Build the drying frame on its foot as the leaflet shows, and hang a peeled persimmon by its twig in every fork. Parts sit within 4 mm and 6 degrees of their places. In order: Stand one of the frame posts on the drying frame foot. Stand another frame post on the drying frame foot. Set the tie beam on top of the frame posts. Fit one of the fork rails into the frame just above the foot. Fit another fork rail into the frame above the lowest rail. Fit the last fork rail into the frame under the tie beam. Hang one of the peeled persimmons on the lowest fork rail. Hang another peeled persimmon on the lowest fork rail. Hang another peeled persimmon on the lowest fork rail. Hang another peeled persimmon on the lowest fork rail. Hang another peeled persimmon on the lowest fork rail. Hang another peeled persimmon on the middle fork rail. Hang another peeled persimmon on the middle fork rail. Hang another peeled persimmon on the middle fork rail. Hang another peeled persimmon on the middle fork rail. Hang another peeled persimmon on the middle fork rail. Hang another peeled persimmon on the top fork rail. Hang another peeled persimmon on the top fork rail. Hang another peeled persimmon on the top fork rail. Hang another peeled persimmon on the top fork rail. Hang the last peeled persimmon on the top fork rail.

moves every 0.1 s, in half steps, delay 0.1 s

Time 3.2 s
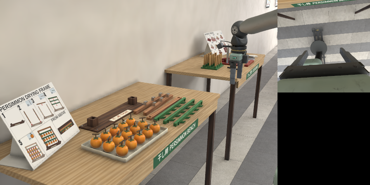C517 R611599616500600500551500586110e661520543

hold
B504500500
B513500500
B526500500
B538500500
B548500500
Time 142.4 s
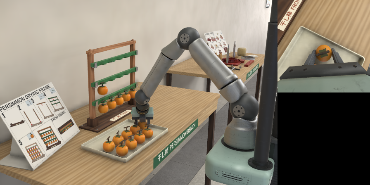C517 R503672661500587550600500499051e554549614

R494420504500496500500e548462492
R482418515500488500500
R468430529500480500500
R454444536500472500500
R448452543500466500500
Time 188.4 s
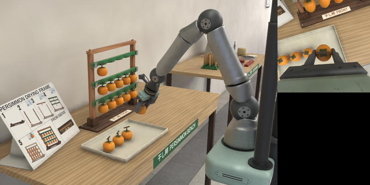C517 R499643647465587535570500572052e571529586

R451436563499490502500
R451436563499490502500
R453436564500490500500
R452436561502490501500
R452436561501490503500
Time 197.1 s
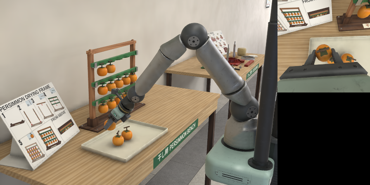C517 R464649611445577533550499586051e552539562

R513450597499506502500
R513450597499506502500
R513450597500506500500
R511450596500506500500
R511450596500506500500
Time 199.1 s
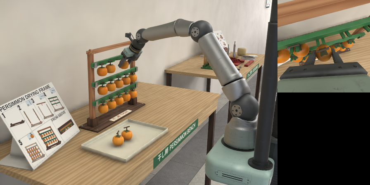C517 R477600707452577543567500574051e568542618

hold
R490502505
R479504511
R473508516502500501500
R473506516
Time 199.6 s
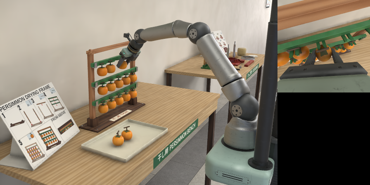C517 R473601709452576544567500574051e565546620

R475506514
R481506512
R489506507
R495506502
hold
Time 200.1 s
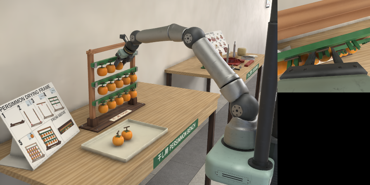C517 R469602711452576544567500574051e562550623

hold
hold
R500500500500500500511
hold
hold
hold
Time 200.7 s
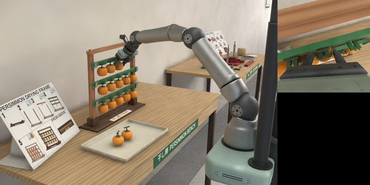C517 R468602711452576544567500574062e561550623

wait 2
R511482489
R524466477
R531466456
R529486440498498499500
R520518424498494499500
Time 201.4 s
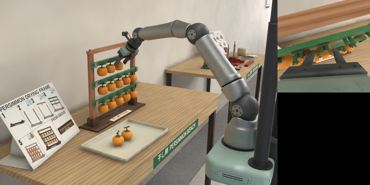C517 R473597706452576544567500574062e566544618

R511546414500492500500
R506560408501490498500
R508562409501490498500
R509562412498492499500
R507562411498492499500
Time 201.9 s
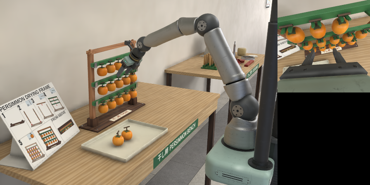C517 R476609683449576541561499579062e573534606

R506562410498492499500
R508562409498492499500
R508562409500490500500
R507562411500490500500
R507562411498492499500
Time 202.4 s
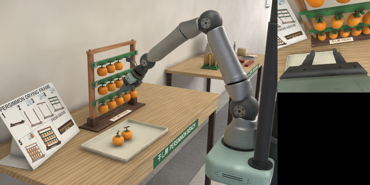C517 R478626658446576536555500584062e573530597

R508562409499492497500
R508562409501492498500
R506562410500492500500
R507562411500492500500
R509562412500492500500
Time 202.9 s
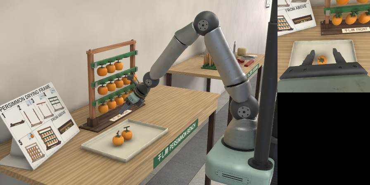C517 R480645630443576531547500588062e564532582

R507560413500492500500
R506554421498492499500
R505540440498494499500e472516466
R503526463500496500500e482512474
R503512482e492506488
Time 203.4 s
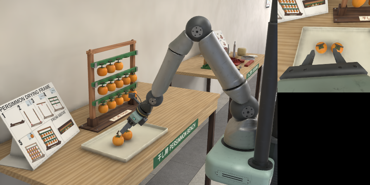C517 R482658611441577527542500591062e557535574

R501504496
hold
hold
R485518505
R470536512
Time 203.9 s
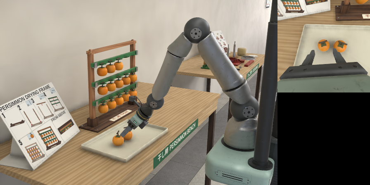C517 R482660609441576526541500591062e555536572

R460550517
R459552519
R467542513
R482522508500500500497
R492508504500500500496
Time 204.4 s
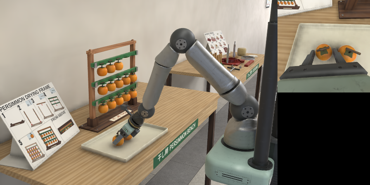C517 R472672613441577526541500591059e542547576

R497506501500500500497
hold
R500498500500500500497
hold
R500498500500500500497
